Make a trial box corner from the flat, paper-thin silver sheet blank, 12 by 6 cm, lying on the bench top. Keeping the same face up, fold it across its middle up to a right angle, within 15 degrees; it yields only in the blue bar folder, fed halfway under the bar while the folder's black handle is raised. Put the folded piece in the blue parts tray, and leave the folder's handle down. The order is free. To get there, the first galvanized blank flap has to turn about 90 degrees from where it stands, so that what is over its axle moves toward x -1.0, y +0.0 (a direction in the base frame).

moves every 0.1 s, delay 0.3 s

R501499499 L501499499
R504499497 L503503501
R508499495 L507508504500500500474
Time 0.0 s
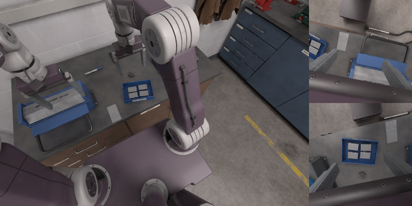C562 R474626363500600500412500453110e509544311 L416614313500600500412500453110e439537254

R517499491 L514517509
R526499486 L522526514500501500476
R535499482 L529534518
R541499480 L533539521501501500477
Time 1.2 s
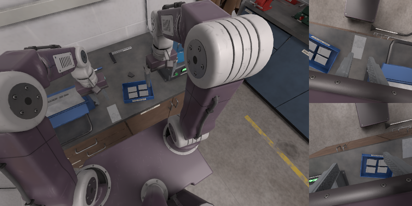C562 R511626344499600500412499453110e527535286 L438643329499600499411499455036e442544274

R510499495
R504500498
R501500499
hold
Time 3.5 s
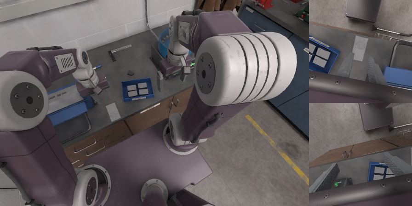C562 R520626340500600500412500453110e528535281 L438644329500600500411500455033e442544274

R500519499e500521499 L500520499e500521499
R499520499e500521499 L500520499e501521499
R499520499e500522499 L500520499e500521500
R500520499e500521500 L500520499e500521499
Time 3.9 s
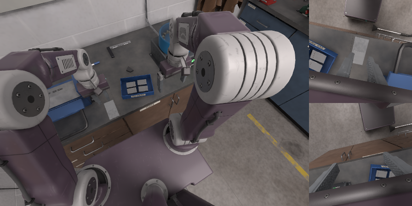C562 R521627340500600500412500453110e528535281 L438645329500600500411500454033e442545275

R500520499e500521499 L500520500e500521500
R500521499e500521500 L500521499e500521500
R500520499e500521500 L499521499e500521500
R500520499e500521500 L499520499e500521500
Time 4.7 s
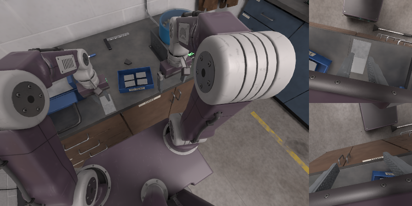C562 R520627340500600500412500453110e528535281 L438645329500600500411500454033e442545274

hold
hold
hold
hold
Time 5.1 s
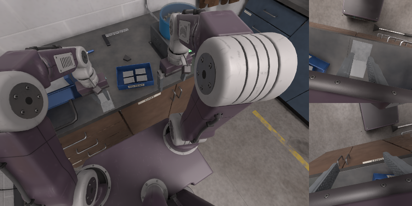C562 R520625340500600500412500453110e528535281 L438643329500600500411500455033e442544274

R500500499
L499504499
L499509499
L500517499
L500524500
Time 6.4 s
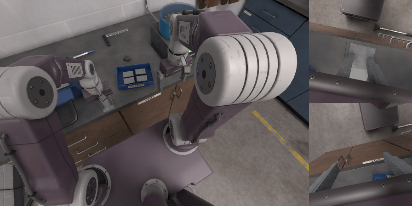C562 R520625340500600500412500453110e528535281 L438656329500600501411500455033e442548280

L510503478499498500500
L508503483
L504503490
hold
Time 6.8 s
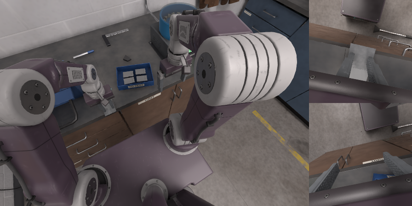C562 R520626340500600500412500453110e528535281 L442656323500600501412500453033e444545275

hold
hold
hold
L500500498
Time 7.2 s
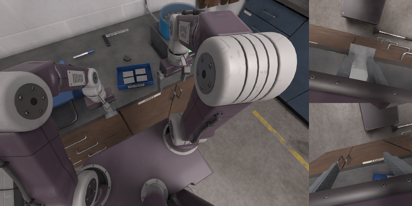C562 R520626340500600500412500453110e528535281 L443656321500600500412500452033e444544274

L501497497500500500521
L502495495500500500500
L503495493500500500540
L504497492500500500524
L504499492500500500507
L502503494
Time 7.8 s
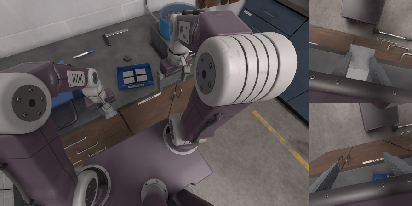C562 R520625340500600500412500453110e528535281 L444655319500600500412500452069e445543272

L501506497
L500506499
L500505500
hold
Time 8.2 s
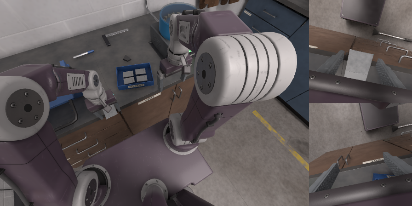C562 R520625340500600500412500453110e528535281 L445656317500600500412500452080e445543271

hold
hold
L500500499500500500472
hold
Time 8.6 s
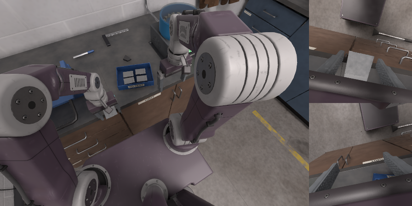C562 R520625340500600500412500453110e528535281 L445657317500600500412500452080e445543272

hold
hold
hold
hold
L499498499500500500504
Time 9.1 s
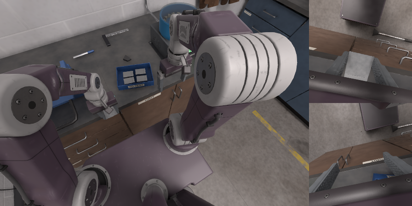C562 R520625340500600500412500453110e528535281 L445658317500600500412500452059e445543272

L499495499
L498488500
L496479502
L492469504499500500500
L487460505
L481455505498500499500
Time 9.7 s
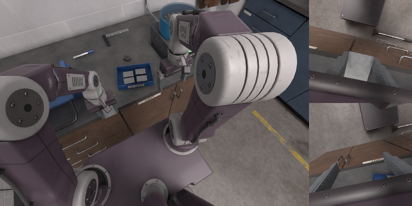C562 R520626340500600500412500453110e528535281 L444653317500600500412500453059e445542269

L476454505
L469459501
L462469495498500500500
L455481488
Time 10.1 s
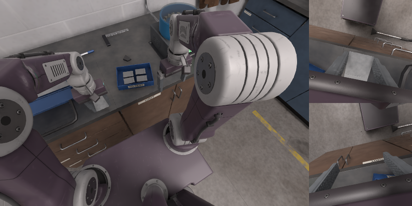C562 R520626340500600500412500453110e528535281 L437634319501600499412500452059e442539263

L448491481
L444498477
L442501475
L443502475
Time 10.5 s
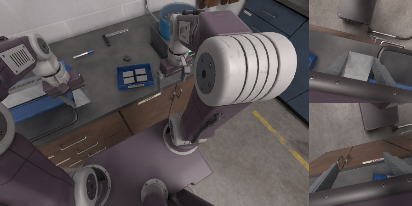C562 R520626340500600500412500453110e528535281 L419625315502600497412501453059e437538259

L446503475
L452503477
L460504480
L471504485
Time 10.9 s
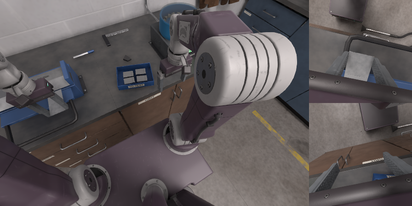C562 R521625340500600500412500453110e528535281 L395626305503600497412501452059e430539258

L482503490
L490502495
hold
hold
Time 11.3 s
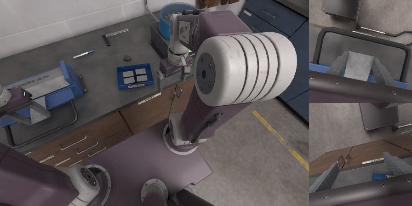C562 R521625340500600500412500453110e528535281 L383627299502600497412500452059e425541258

hold
hold
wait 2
L501499500
hold
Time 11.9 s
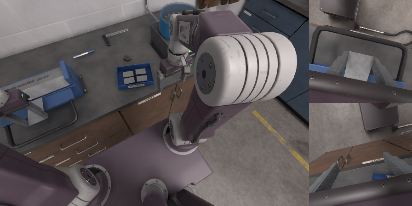C562 R521625340500600500412500453110e528535281 L381628298501600497412500452059e425541258

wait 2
L500503500
L499506501
L498507503
L497507505
L495504509
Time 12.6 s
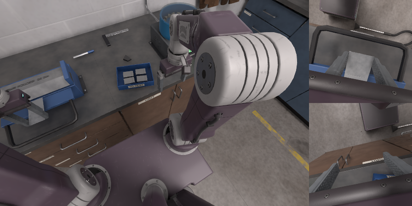C562 R521625340500600500412500453110e528535281 L381629299501600497412500452059e424541259

L493501512
L493499514
L493499514
L492499515
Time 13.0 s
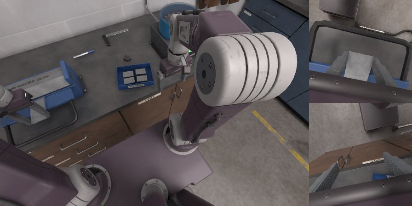C562 R521625340500600500412500453110e528535281 L379631302501600496412500453059e421543262

L492500515
L491500516
L491500516
L493499513
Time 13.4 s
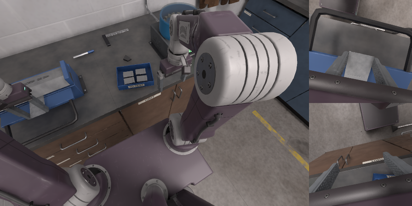C562 R521625340500600500412500453110e528535281 L376631309502600496412500452059e418547267

L496499509
L498499504
hold
hold
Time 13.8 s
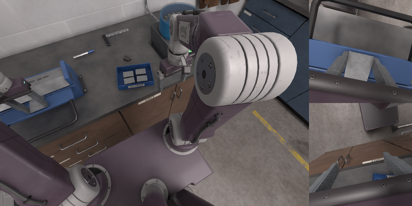C562 R521626340500600500412500453110e528535281 L373631314502600496412500453059e415551271

hold
R492500500500496500495 L501499500500500500515
R480500501500491500460
R464500501500484500460
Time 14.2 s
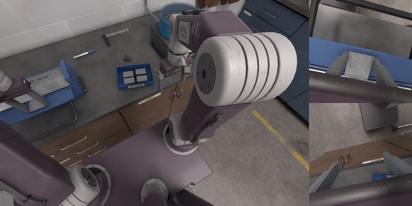C562 R521625340500600500412500453110e528535281 L372631315501600497412500453059e414551271

R449500500501478501460
R437500496501472501468
R431500490501468502500 L500499498
R429500483501465503500 L500496496
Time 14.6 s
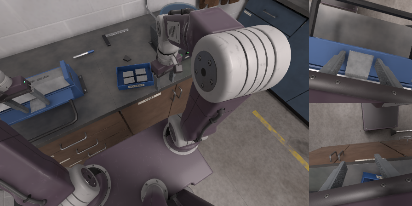C562 R506626340501600500424501435059e527535285 L372631315501600497412500453074e414551271

R431500476502464503500 L500491492501498500497
R435500470503463504500 L500488485505491499500
R439499466503462506500 L500488477509482498500
R445499463504463507500 L500492471514472496496
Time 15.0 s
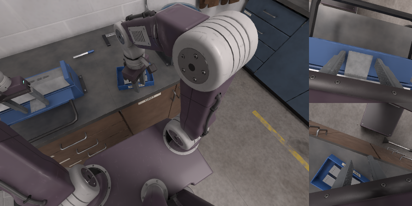C562 R477626334500600502465502407038e520536290 L373630313501600497412500452074e415550270

R451500463505465508500 L499497468517464495492
R454500464506469510500 L498499467519460495500
R454500466506473512500 L498499467519459495495
R452502469505480512500 L497499467519458495500
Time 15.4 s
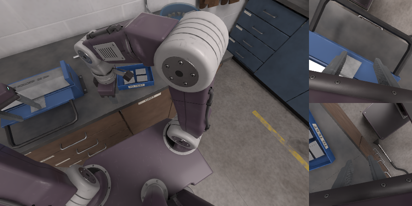C562 R453626320491599507517508402038e514537290 L372627302503598518437516424063e420542256

R448506473504486511500 L496500466519458495496
R446511477503492508500 L496501466518459495500
R447516479501496505500 L495504468517462496500
R452520482500498503500 L496513476514470497500
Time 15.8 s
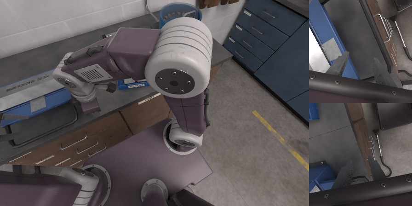C562 R432628307474596510544521412038e507538288 L370627288491589545494544411054e430537243

R459523486 L496522484510479498500
R470524492 L496530495504489498500
R479525498 L496533505501496499497
R487524501 L496529512500499500497
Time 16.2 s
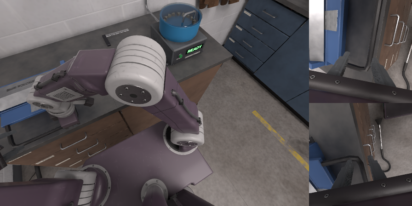C562 R412636299471595510546524415038e490546287 L368632277472579555534562429054e434536239

R492521502 L495523513499500501497
R495515502 L496515511
R497509502 L498509508
R500504501500500501500 L499503504
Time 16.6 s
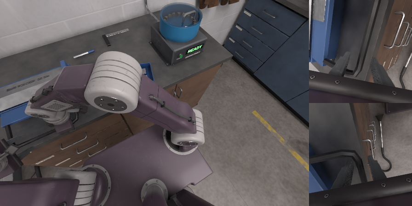C562 R406647299470595510546524415038e482552287 L366645280471579554538562431051e422539241

hold
hold
L501499501
hold
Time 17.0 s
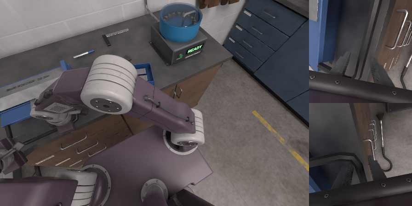C562 R405649299469595510546524415038e481553287 L365648282471579554537562430051e419540242

hold
hold
hold
R502499501 L501498501
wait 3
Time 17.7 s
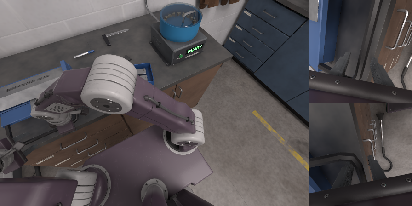C562 R405649299469595510546524415038e481553288 L365648282471579554537562430051e419540242

L501499500500500500460
L501499500500500500460
L501499500500500500460
L501499500500500500460
L501499500500500500482
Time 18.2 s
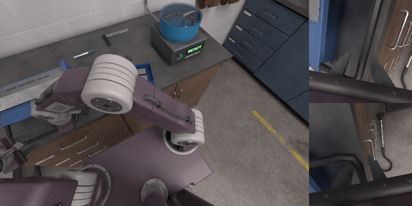C562 R405649299469595510546524415038e481553288 L364648283471579554537562430049e419540242

hold
hold
hold
R501497500500500501500 L501496500
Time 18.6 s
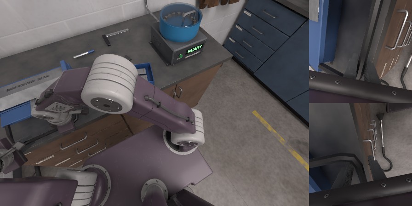C562 R405649299469595510546524415038e481553288 L365648283471579554537562430016e419540242

R501491500500499502500 L502491499
R500481501499499503500 L502481499
R499471501498499505500 L502469499
R498463503498498507500 L502461501
R497461506498498508500 L500459504
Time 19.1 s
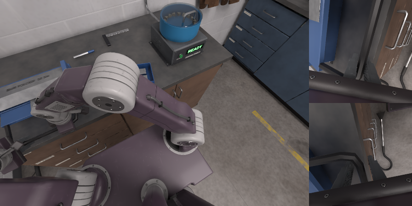C562 R405645299467594509546525415038e484551288 L365645282471579554538561430016e423539241

R495460509497498508500 L498454507
R505512498501501498500 L503509499499500500500
hold
R501517498501500497500
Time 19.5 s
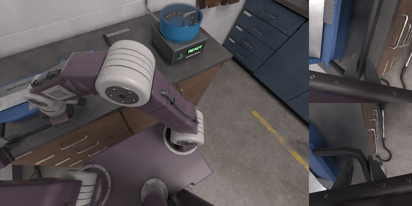C562 R403629302457590505546526415038e492545290 L366630283472579554538561430016e435536241

L502499500
hold
L501500500
R501499501 L501498501
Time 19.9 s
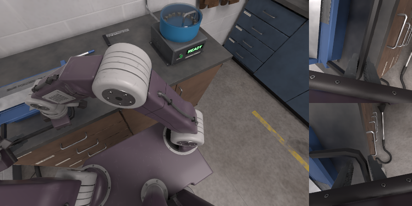C562 R404637300461592507546526415038e488548288 L366637282472579554538561430016e429537241

R500496503 L502495501
R499491504499500501500 L501490501500499501500
R499486505499500503500 L501483502
R498481507499499504500 L501477503
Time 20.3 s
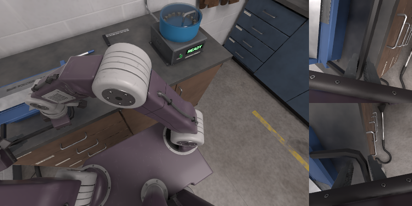C562 R404636300461592507546526415038e488548289 L366637282472580553538560430016e430537241

R497477508499499505500 L500473505
R496475510499499506500 L499472507
R494472512498498507500 L498469509
R493470514498498507500 L497467511
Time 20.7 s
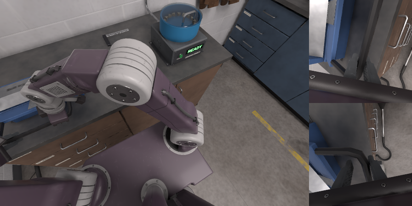C562 R403629302458590505546526415039e492546290 L365630283472580553538560430016e435536241

R493472515499499506500 L496469512
R494478514499499505500 L496474512
R495484513499499504500 L498474508
R496490511 L499480506
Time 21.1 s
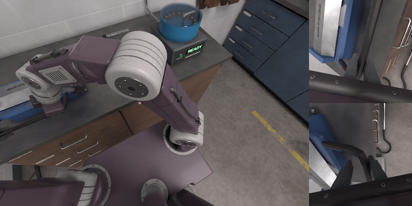C562 R401619305451587502546528415040e495544292 L364620286472580553538560430015e439535241

R498496508500500502500
L502489502
R502499502500500500500 L503492500500500500500
hold
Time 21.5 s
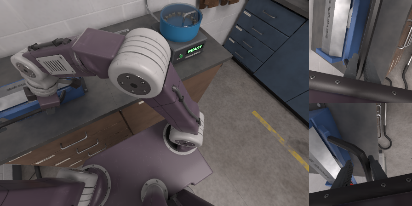C562 R400614307448585500545528415039e496543292 L363615288472580553538560430016e440535241

R502499502
hold
hold
R502501501 L503494499
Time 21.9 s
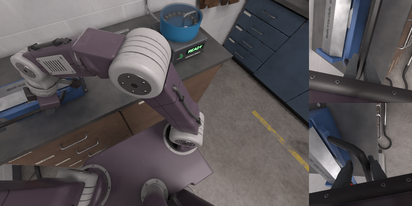C562 R400614306448586500546528415039e497543292 L363615287472580553538560430016e441535240

R503504500501500499500 L504497498500500501500
R505509497501501498500 L505501496
R506512494501501498500 L506506494500500501500
R507514492501501498500 L507510493
